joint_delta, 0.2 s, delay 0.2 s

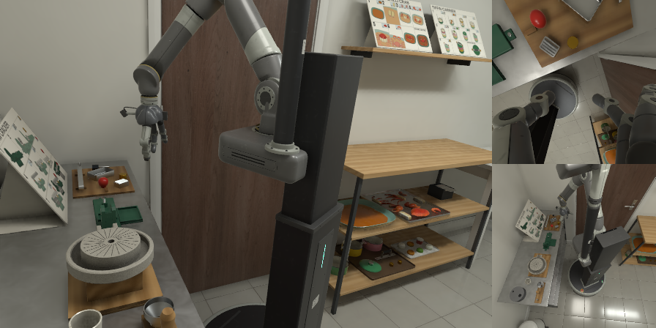R joints 7 31 25 116 -32 43 74, 522 116 130, -1 0 -100, 60 -80 0, 69, tips 0 -47 176, 30 121 160, 0 45 178, -30 121 160. Torso joints 853. Base. Camera -484 912 529, 55 -77 -32, -80 -60 8

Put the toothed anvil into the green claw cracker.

R343578419409536490808501t500500500i500505496m500501500r500505496 B500500500
